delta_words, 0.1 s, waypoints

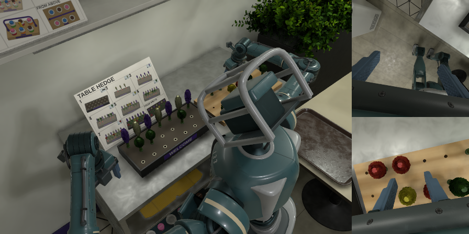R 222 901 1195, -21 94 26, 77 0 63, 52. L -256 713 423, -1 100 0, 53 0 85, 110. Base. Camera 1897, -5 71 70, 100 6 0

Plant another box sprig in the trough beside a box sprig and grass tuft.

R right 53 down 4 away 52 ccw 1 L right 0 tipaway 0 B500500500
